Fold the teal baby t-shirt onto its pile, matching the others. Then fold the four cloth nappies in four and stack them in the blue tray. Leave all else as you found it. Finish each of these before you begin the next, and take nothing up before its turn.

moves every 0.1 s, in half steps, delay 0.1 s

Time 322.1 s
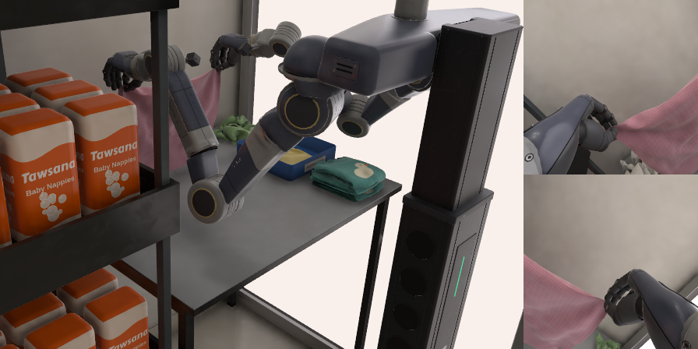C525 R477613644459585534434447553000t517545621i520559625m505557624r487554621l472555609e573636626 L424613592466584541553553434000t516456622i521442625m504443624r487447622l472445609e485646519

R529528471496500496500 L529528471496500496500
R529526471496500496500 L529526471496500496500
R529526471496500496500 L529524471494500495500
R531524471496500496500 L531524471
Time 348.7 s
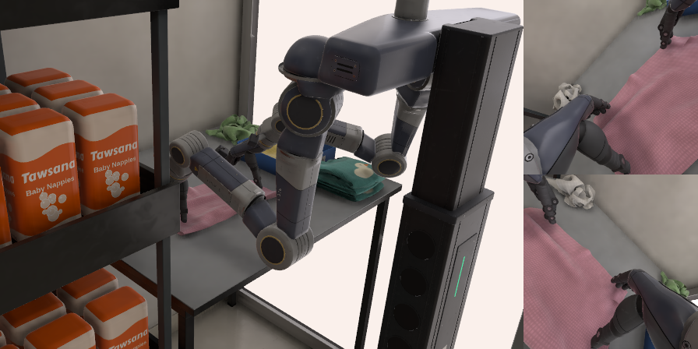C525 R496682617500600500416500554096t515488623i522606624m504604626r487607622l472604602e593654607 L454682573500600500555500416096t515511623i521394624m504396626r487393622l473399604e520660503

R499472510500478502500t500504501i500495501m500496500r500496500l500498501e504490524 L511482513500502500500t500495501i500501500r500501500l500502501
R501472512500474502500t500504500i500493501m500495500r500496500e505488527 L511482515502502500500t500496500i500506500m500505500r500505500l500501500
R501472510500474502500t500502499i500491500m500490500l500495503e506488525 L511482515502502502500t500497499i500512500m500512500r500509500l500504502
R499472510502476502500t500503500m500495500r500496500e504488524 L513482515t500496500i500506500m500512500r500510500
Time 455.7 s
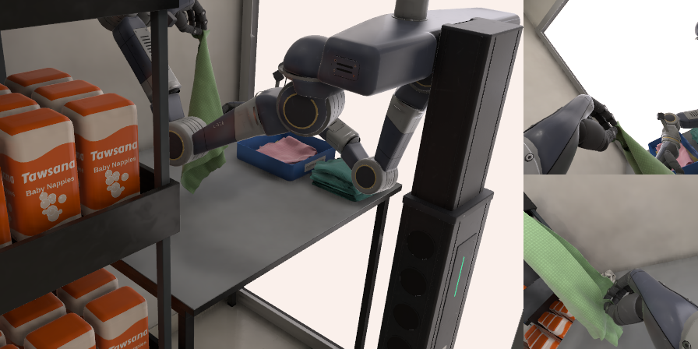C525 R479643613443534426420497560000t516543623i521557625m504555624r488552622l472554609e580657583 L466577602543571555458570443000t515455621i521442625m504444624r487447622l472445609e466620531

R516486524515506495500 L492500497496480500500
R516484524514506497500m501496498 L490500497498478500500
R516484524516506498500 L488500495498476500500
R514484523517506496500 L489502493496476500500e498512478
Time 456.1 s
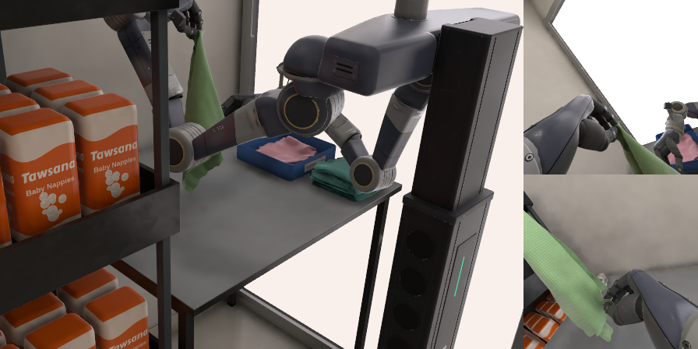C525 R482640619440544433423492563000t516543623i521557625m504555624r488552622l472554609e579657585 L463578602534573560467568435000t515455621i521442625m504444624r487447622l472445609e466622529

R512482521517506494500 L487502493496476502500
R512480521519506496500 L485504492496474502500
R512478521519508496500 L485504492496474500500
R510478521519508496500 L483504490498472500500
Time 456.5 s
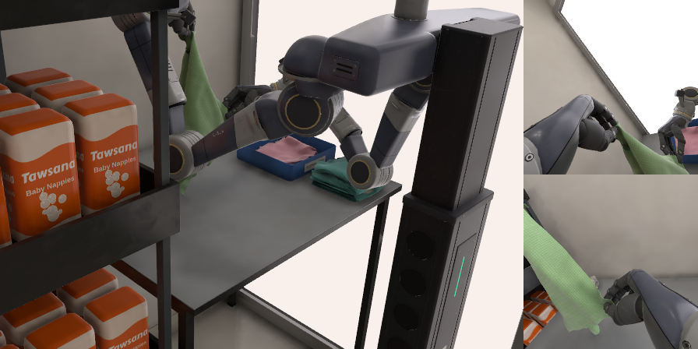C525 R484637624439554442425486565000t516543623i521557625m504555624r488552622l472554609e577656587 L459578601522575563480566428000t515455621i521442625m504444624r487447622l472445609e466624524

R508476519519506496500i499488496 L481506490498472502500
R506474519519508496500 L481508490496472502500
R504474519519508494500 L481508490496472500500
R504474517519508494500t502518492e477490506 L481510490496472500500
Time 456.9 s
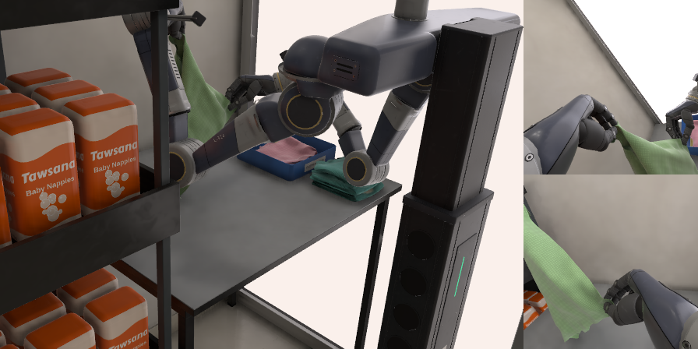C525 R486632629438563454429479567000t516543623i522556625m504555624r488552622l472554609e575655589 L454580599508576564496564424000t515455621i521442625m504444624r487447622l472445609e467627521

R503472514519508496500 L479512490496472502500
R501472512520508496500 L479512488496472502500
R501472510521508494500 L479512488496472500500
R499470510519506494500 L479512490496472500500
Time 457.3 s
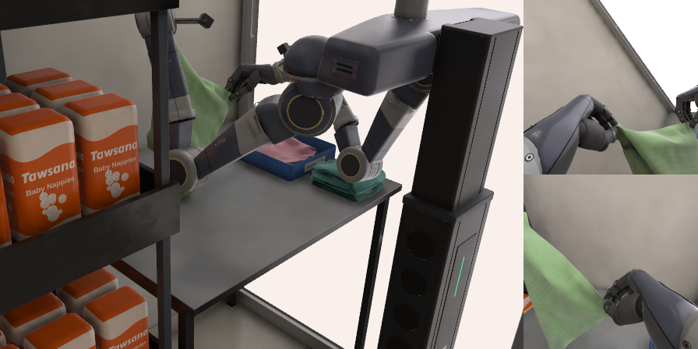C525 R486627633438572468432472568000t516543623i522556625m504555624r488552622l472554609e571653590 L448583596494578562513562423000t515455621i521442625m504444624r487447622l472445609e468630518

R497468510519506496500 L481512492496472502500
R497470508519508496500 L481514492496472502500
R495470506519508496500 L481516490494472501500
R493468505519508496500 L481514490496472500500
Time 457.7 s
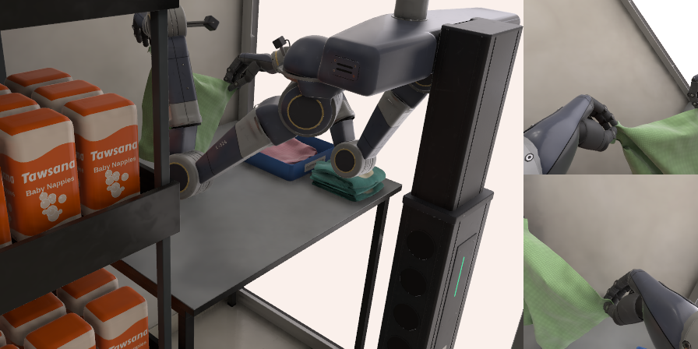C525 R485621636440578482434465567000t516543623i522557625m504555624r488552622l472554609e566651592 L442586594482580557529560425000t515455621i521442625m504444624r487447622l472445609e469632517

R493470505519508496500 L481514492496474500500
R494470503519506496500 L482516494496474502500
R494470503519506496500 L484516494496474502500
R492470501517508496500 L486514495496478502500
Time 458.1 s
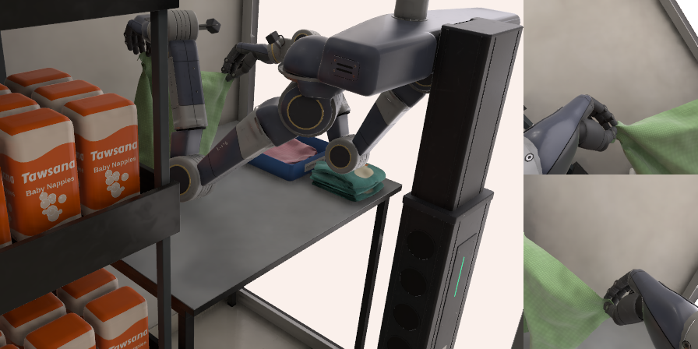C525 R483615638442581496437458565000t516543623i522557625m504555624r488552622l472554609e562648593 L437590592471582549544557431000t515455621i521442625m504444624r487447622l472445609e470633517

R492474499517506496500 L484514494498484500500
R492474499517506496500 L484514494498490500500
R492474501515506495500 L486514495
R492474501512506497500 L486514495
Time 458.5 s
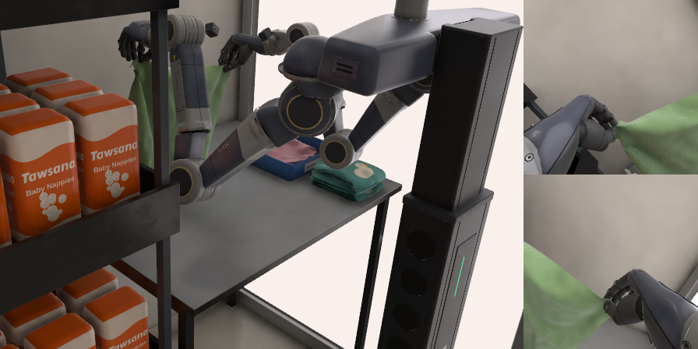C525 R481609639445583510438452562000t516543623i522557625m504555624r488552622l472554609e559645594 L433594591465583544552556436000t515455621i521442625m504444624r487447622l472445609e472635517

R492478499512506497500 L488514495
R492478497512504497500 L490510497
R492478497512504497500 L492510497
R494480497510504499500 L492510497
